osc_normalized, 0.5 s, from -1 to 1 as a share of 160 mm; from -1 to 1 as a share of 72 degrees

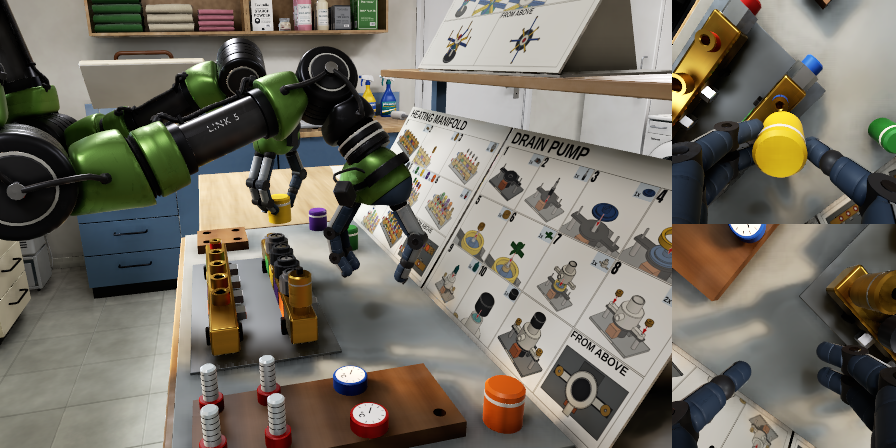R 605 -144 120, 0 1 -100, -76 65 1, 54, tips 0 -36 146, 12 35 146, -12 35 146. L 526 147 139, -2 -1 -100, 80 60 -2, 30, tips 0 23 144, 12 -25 146, -12 -24 146. Base. Camera 403 -755 377, 23 93 -30, 97 -25 -2

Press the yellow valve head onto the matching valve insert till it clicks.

[0.271, -0.695, -0.046, 0.007, -0.003, 0.048, 0.14, 0.000, 0.000, 0.000, 0.000, 0.000, 0.000, 0.000, 0.000, 0.000, -0.071, -0.519, 0.047, -0.009, 0.007, -0.023, 0.76, 0.000, 0.000, 0.000, 0.000, 0.000, 0.000, 0.000, 0.000, 0.000, 0.000, 0.000, 0.000]
